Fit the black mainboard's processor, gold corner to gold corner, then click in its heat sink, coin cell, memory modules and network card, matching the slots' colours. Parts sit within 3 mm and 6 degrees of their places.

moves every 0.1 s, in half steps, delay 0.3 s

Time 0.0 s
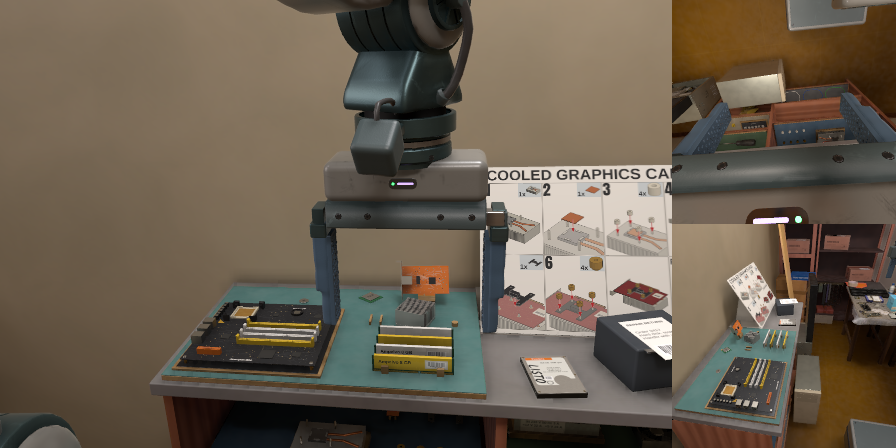C519 R513556350500600500402500519110e450471292

hold
B504500503
B513500509
B526500519
B539501530
B550502539
R500500504 B559503545
B565503547
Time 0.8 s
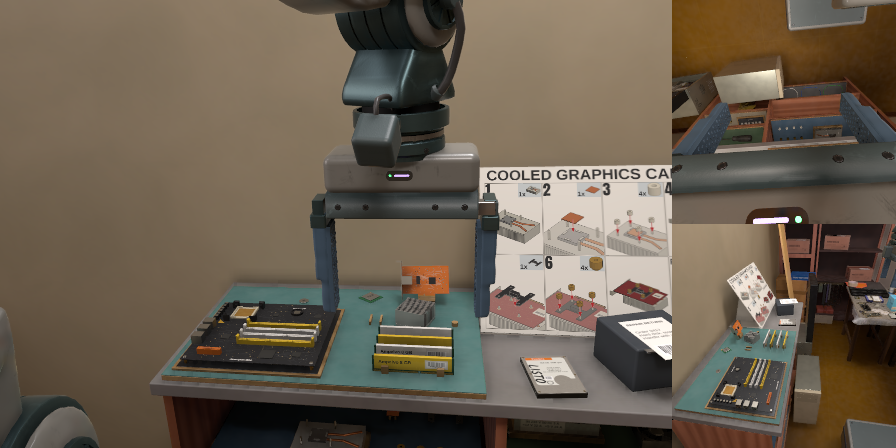C519 R513555355500600500401500517110e451472296

B568503549
B568503549
B566503548
B561503544
B553502538
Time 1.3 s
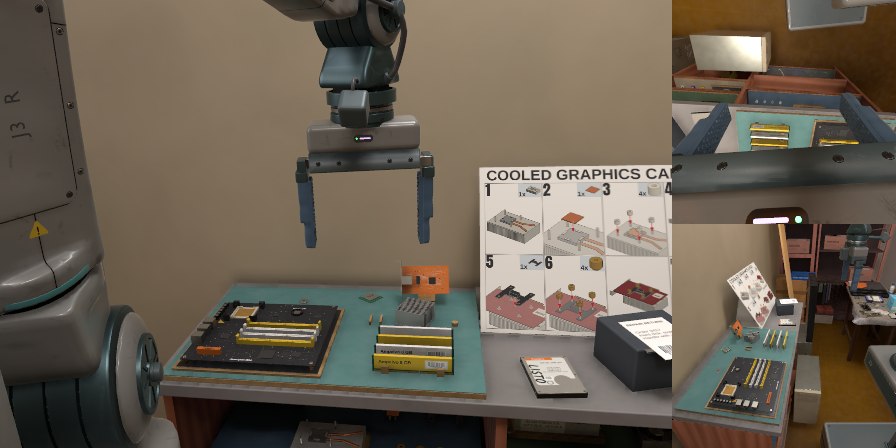C519 R505556400500600500400500500110e455471327

B542502530
B529501521
B516501511
hold
hold
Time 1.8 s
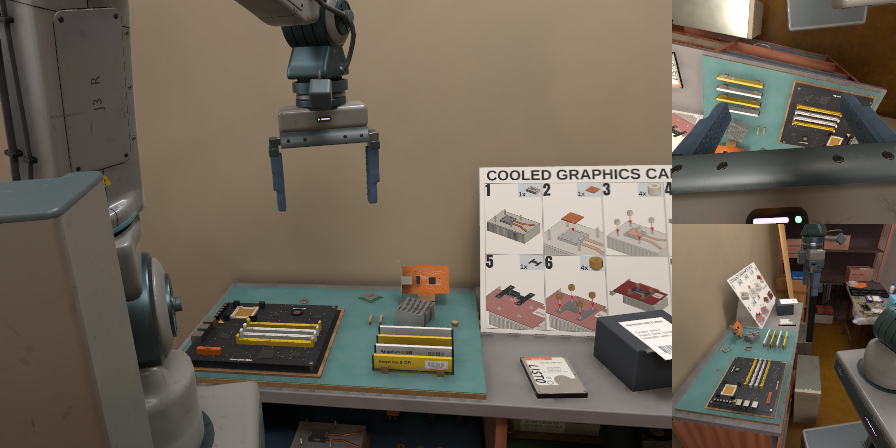C519 R494556435500600500401500486110e454471358

hold
R500500500
hold
hold
R504498516500496500500 B500500500
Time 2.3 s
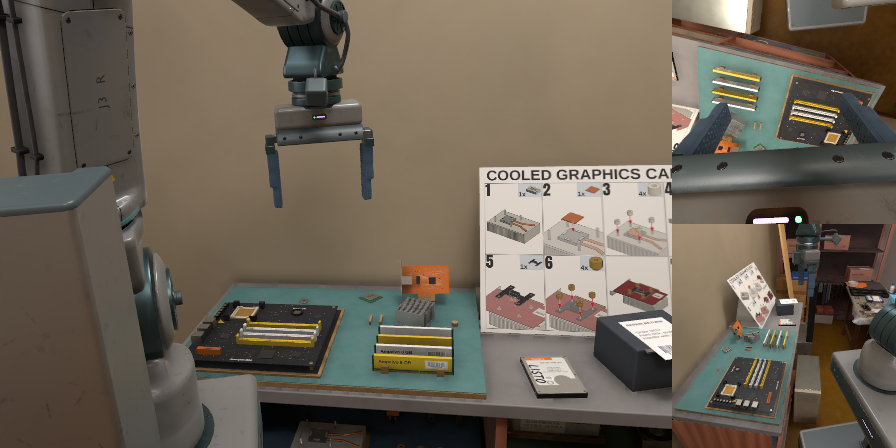C519 R493555438500600500401500485110e454471362

R506500536500492500500
R511518564500488500500
R513536582500484500500
R515548594500482500500
R517550600500482500500
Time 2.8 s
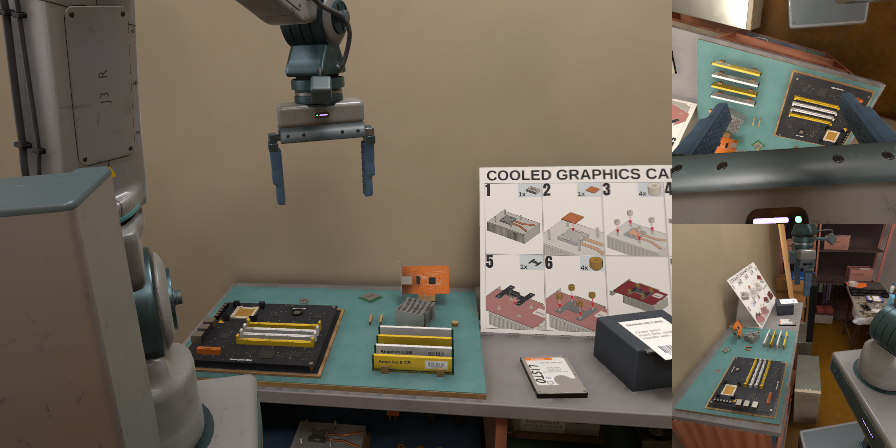C519 R494556442500600500402500482110e453471366

R519552600500482500500e459530664
R521554600502480500460e483540640
R521554598502480500460
R519554600502480500460
R517554602502482500463
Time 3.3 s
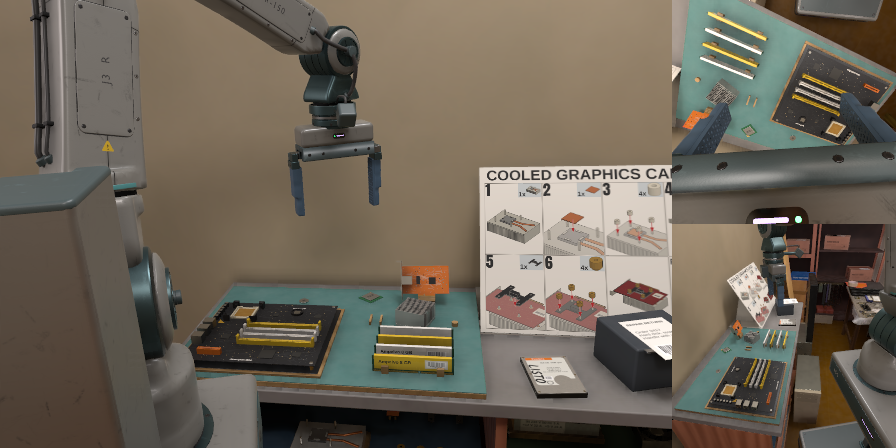C519 R498568466500600499406499466108e441472406

R519554600502482500500
R519556596500480498500
R517560596500480498500
R517564594502482500500
R517568590502484500500
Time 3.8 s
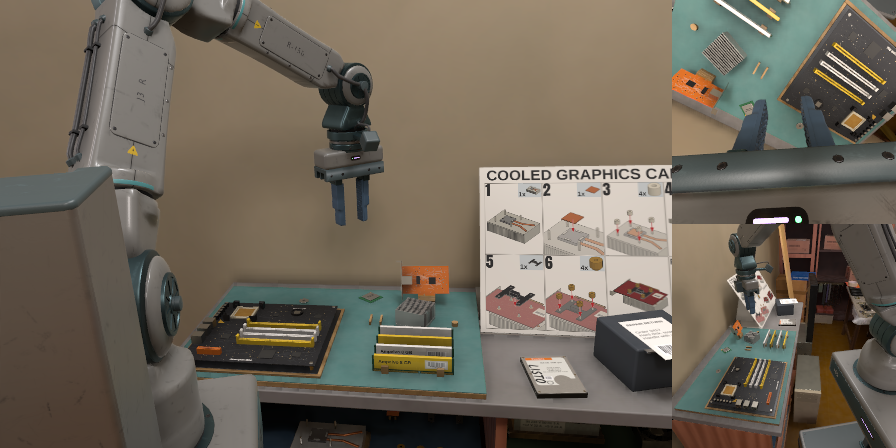C519 R504583491499600500413499451033e444486434

R517574586502484500500e527578568
R515580582502484500500
R513586574502486498500
R514590562502488498500
R510594548500492500500
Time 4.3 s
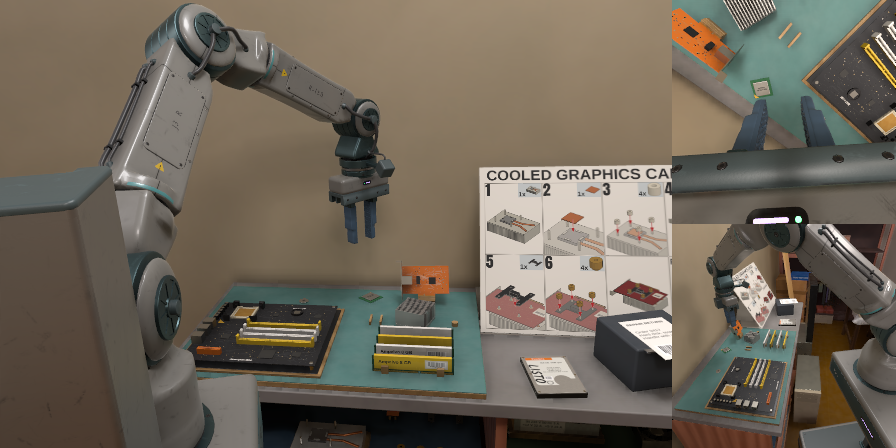C519 R508601514499600499422499438033e451504453

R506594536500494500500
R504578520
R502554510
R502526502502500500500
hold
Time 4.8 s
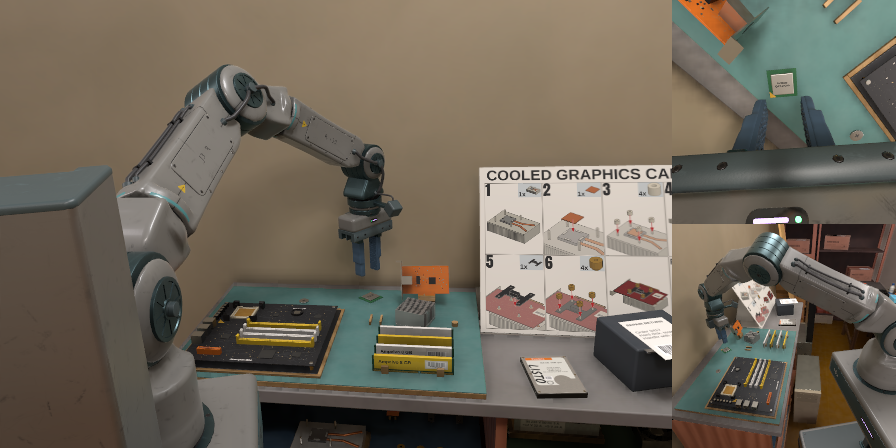C519 R510625526499600499427499432033e459524465

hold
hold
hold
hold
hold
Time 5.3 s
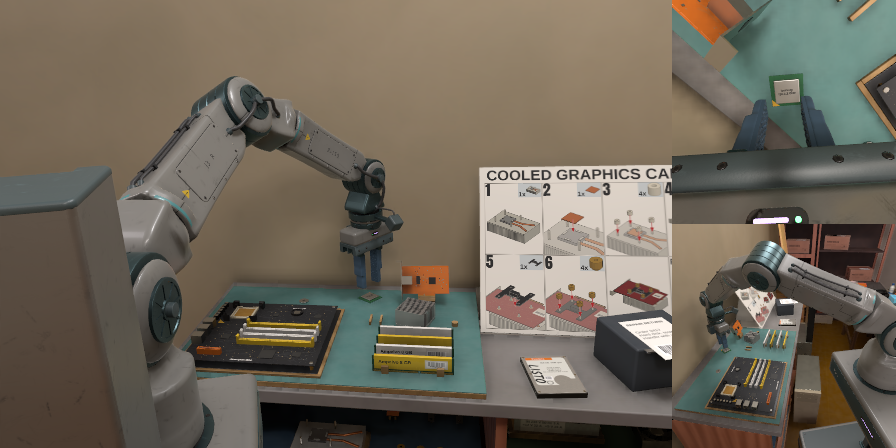C519 R510630526500600500427500432033e460529467

R500496500
R500480500
R498458500e488480494
R498428500500506500500e484466486
R494416500500520500500e482460484
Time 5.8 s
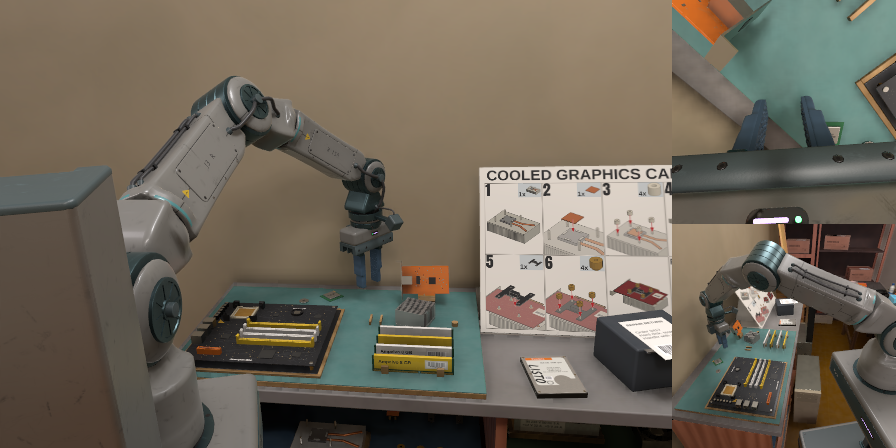C519 R510630527499600500427500432033e460528466

R486438500500552500500e474474492
R476480500500582500500
R472520502500598500500
R474538504500602500500
R474546502500602500500
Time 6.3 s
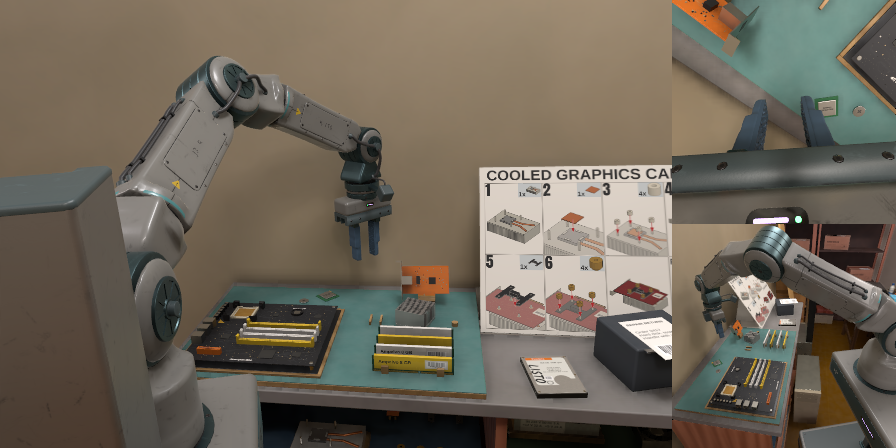C519 R509614527500600500413500451033e456521464

R472548504500602500500e462538520
R474548502502598500500
R476546502502590500500
R482540502500568500500
R488532502500546500500
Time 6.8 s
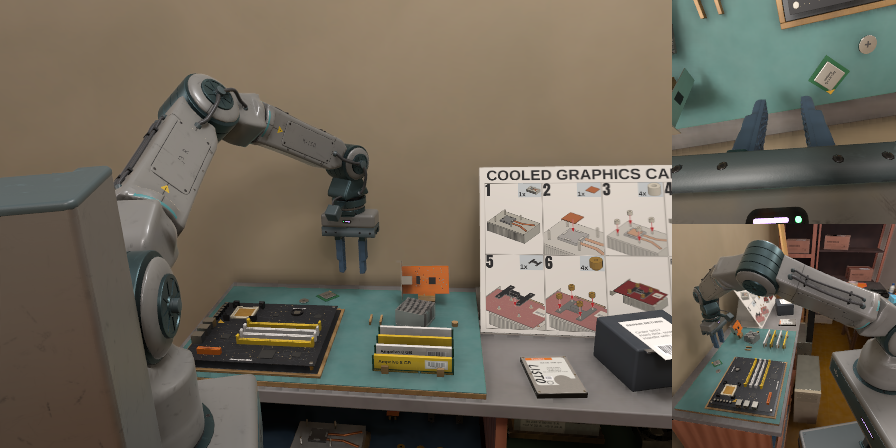C519 R502624527500600500407500536033e447527468

R494520502500522500500
R498506500500508500500
hold
hold
R480502502500504500500
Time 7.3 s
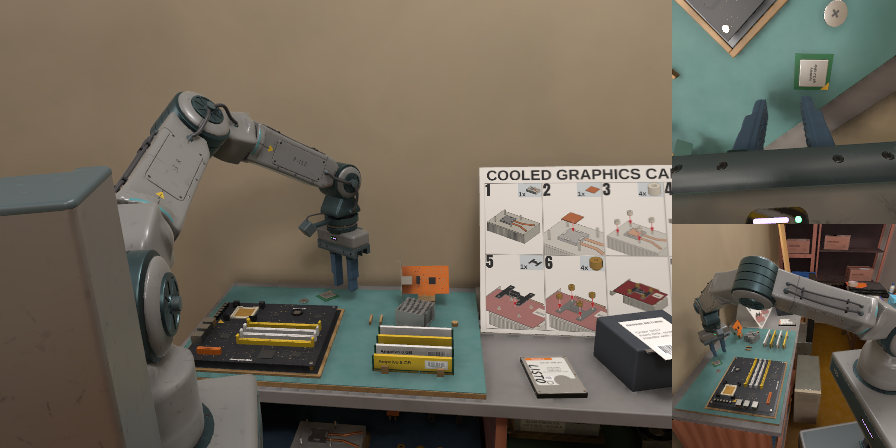C519 R498632528500600500431500573033e443534470

R460504506500510500500
R448504508500514500500
R452502508500512500500
R472502504500508500500
hold
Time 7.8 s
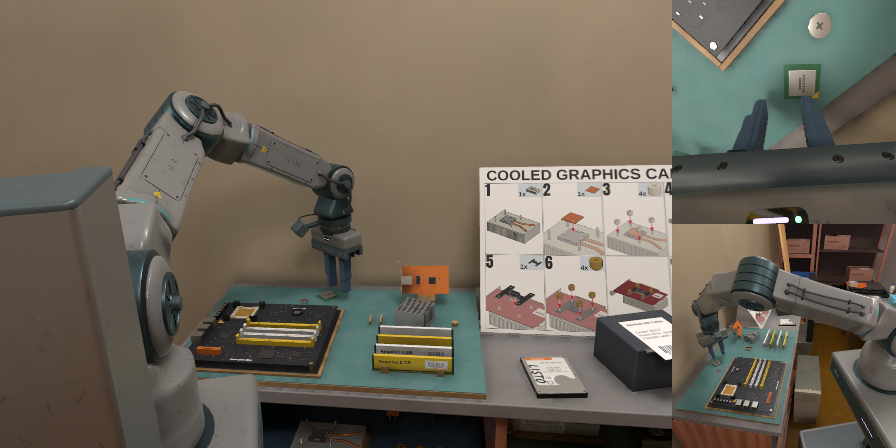C519 R493633528500600500435500576033e440533470

R500500500
hold
hold
R500500500
R502504500
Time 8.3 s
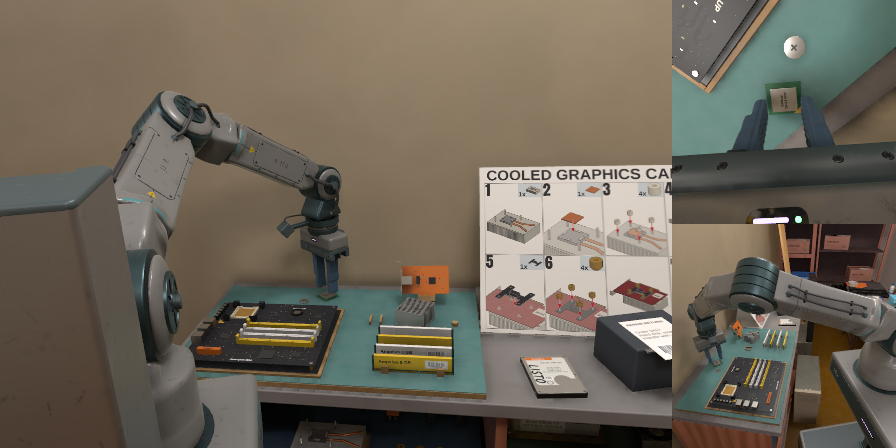C519 R488633529500600500439500579033e436533470

R500510500e498508502
R500516500e498512504
R500520500e500514504
R500518500e502512504
R500512500502500502500e500506502
Re500500500
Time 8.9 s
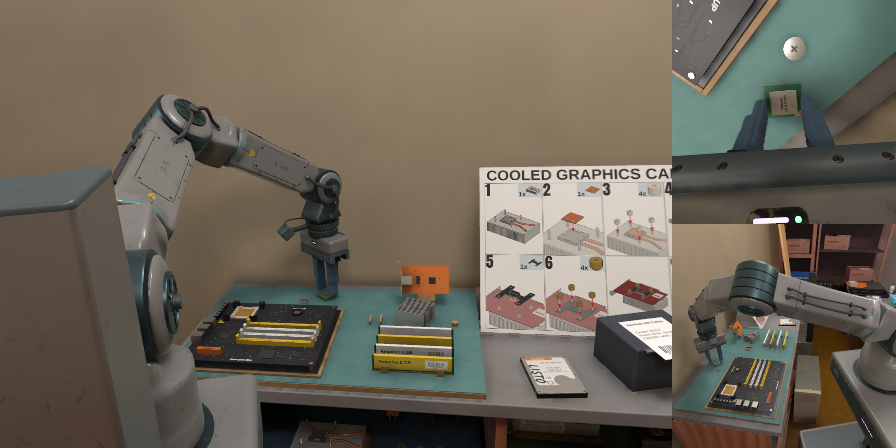C519 R488635529500600499439500579033e435534471

R500500500500500500500
R500500500
hold
R500500498500500500491
hold
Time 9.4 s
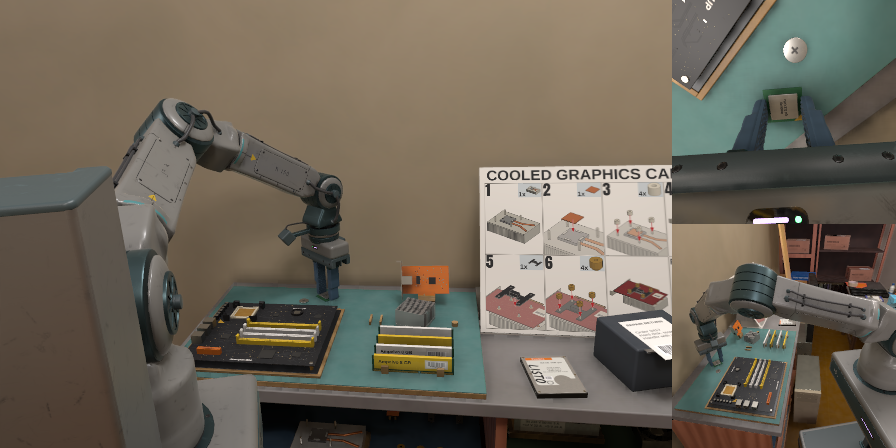C519 R488637529499600500439500579033e436536471

R500500500
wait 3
R498482498500496500500
R494464496500488500500
R478444488500466500500
R462442478500442500500
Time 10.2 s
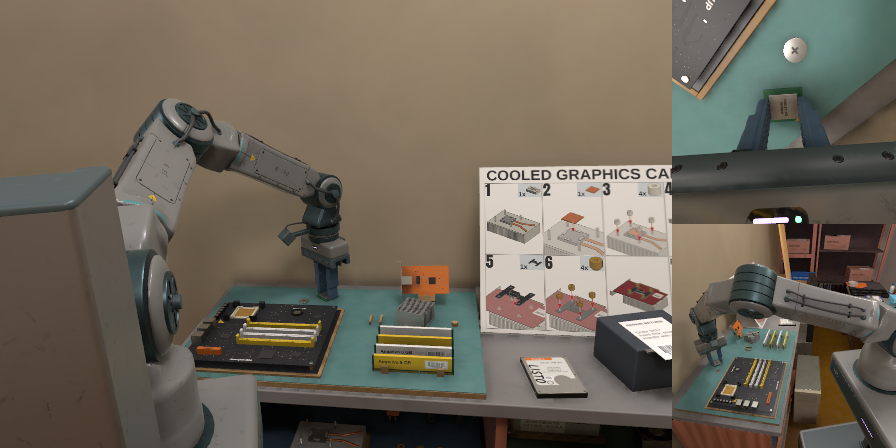C519 R488637529499600500439500579027e436536471

R450452470500420500500
R444468464500408500500e472438468
R442484464498404500500
R440492466498404500500
R442494466498404500500
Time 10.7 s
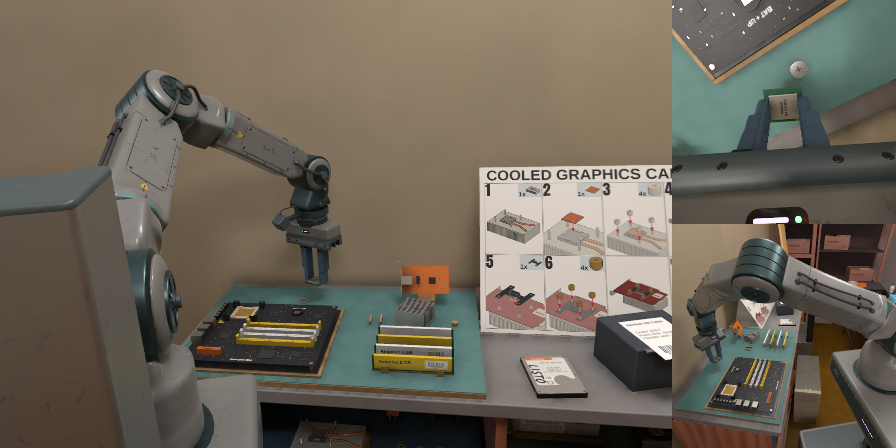C519 R482626525500600500414499551027e432523466

R442494466500404502500
R442496466500404502500e494456468
R442496466500404500500
R442498466500404500500
R442500466500404500500
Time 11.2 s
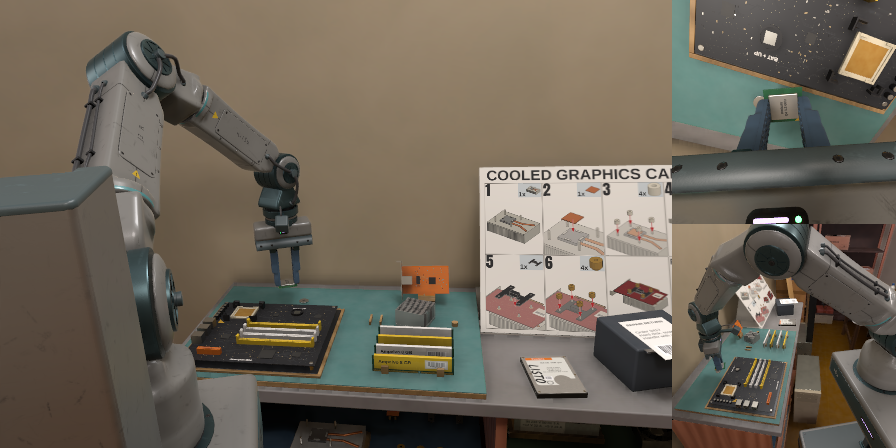C519 R467623516499600500404499470027e428510457

R446512468500410500500
R450524472500418500500e500488490
R466534480498444500500
R482536490500470500500
R494524496500490500500
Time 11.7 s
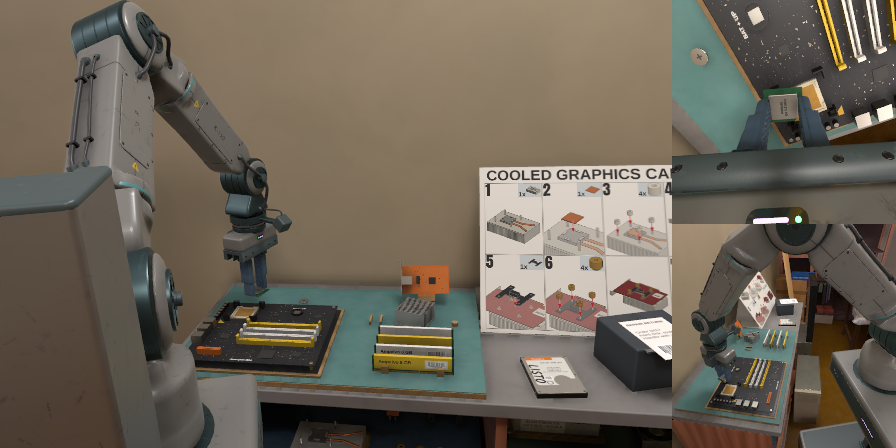C519 R454622509499600500451499413027e428501450

hold
R500500500
hold
hold
hold
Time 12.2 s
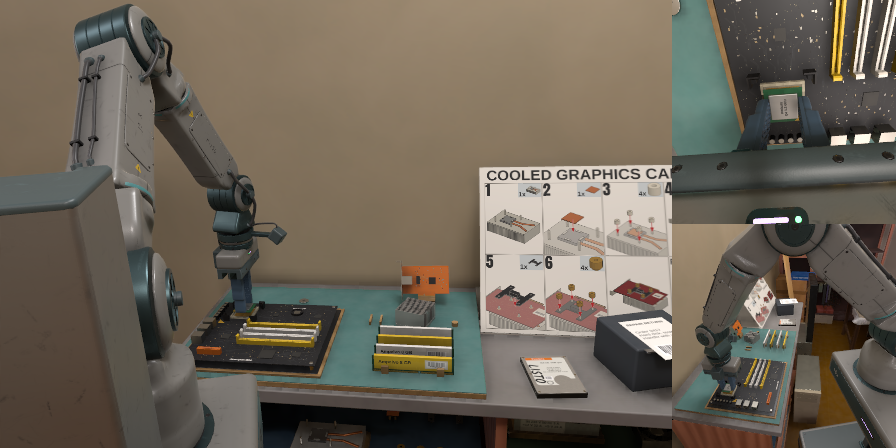C519 R448629505500600499483499401027e428502451

R498504500
R498510500
R498512500
R500508500
R500506500
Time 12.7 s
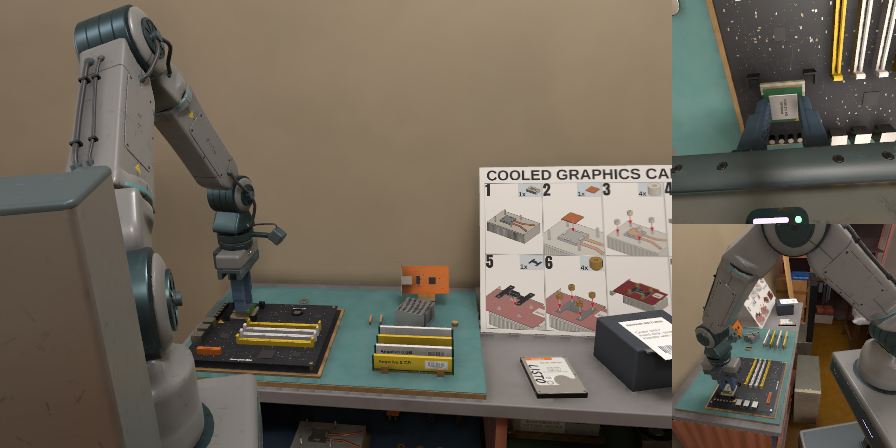C519 R447630505499600499483499401027e428502451

R500506500
hold
hold
R502502502
hold
hold
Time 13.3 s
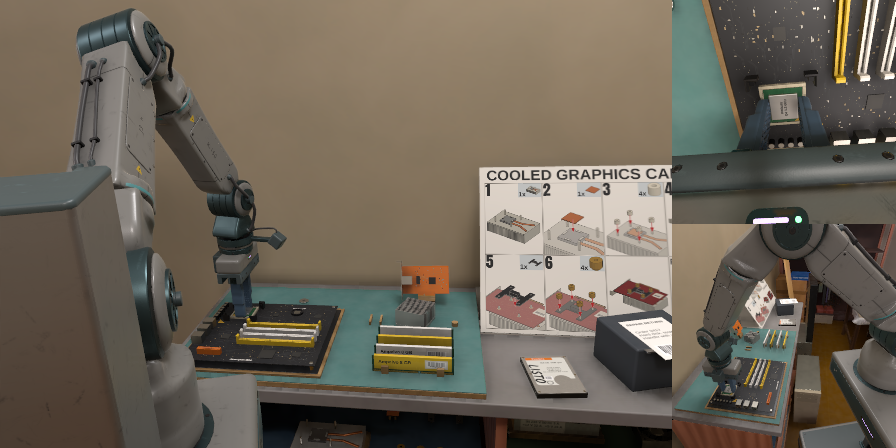C519 R447632505500600500483500401027e428503452

hold
R500504500
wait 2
R500502500
hold
R500502500500498500500
hold
R500504500
hold
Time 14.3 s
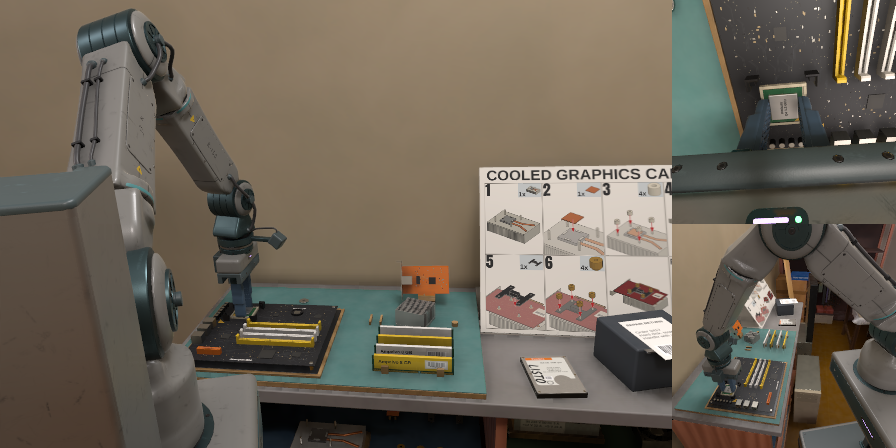C519 R447632505499600499483499402027e428503452

hold
R500498500
R500494500
hold
R502496500
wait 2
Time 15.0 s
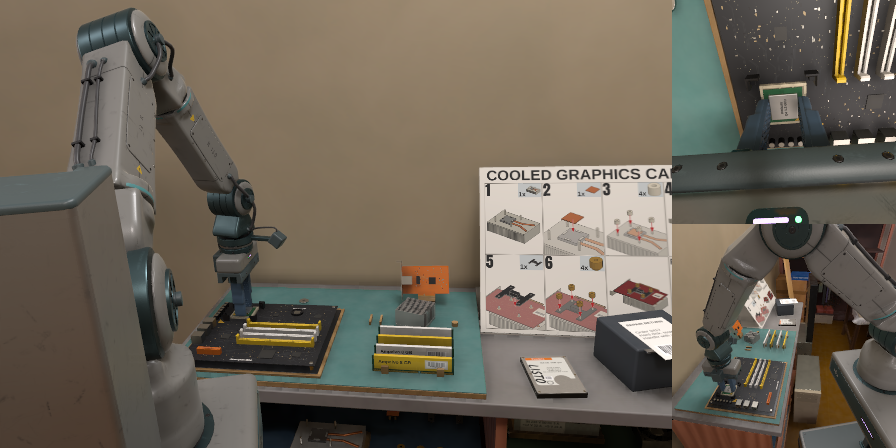C519 R447631505499600499484499401027e428503452

hold
R500502500
R500504500
R500506500
R500506500
R500508500
hold
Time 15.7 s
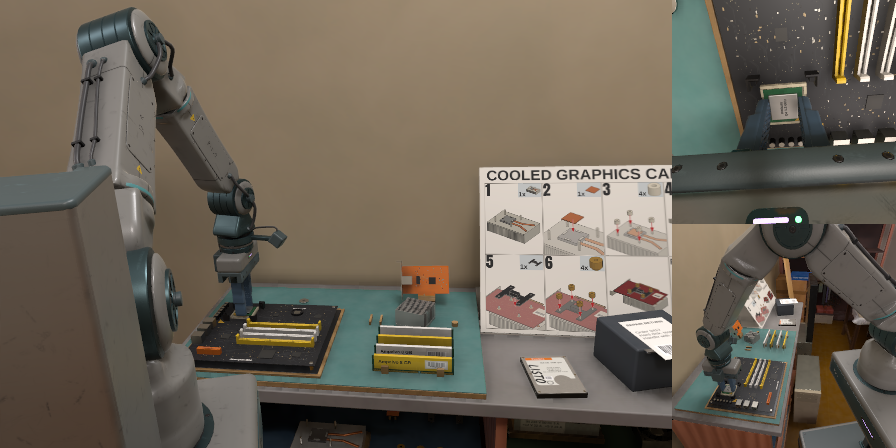C519 R447631505500600500484500401027e428503452

hold
R498504500
R498502500
R498504500
R498506500
hold
R498508500
hold
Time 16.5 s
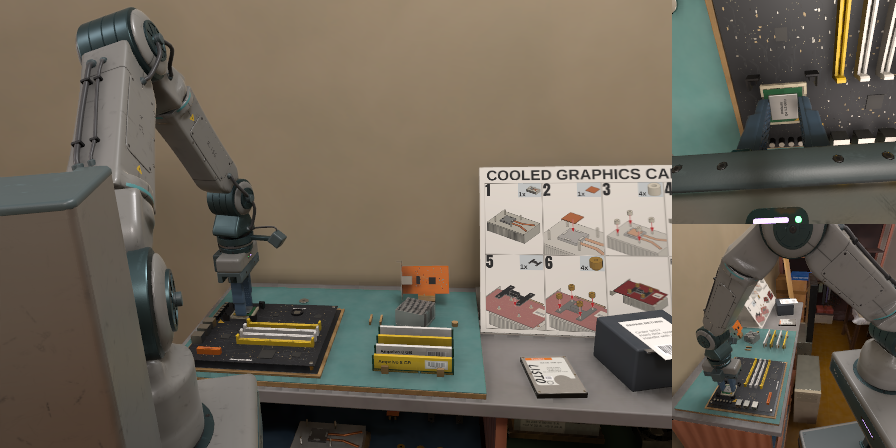C519 R447631505500600500483500401027e428503452

hold
R498504500498502502500
R496502500
R498504500
R498506500
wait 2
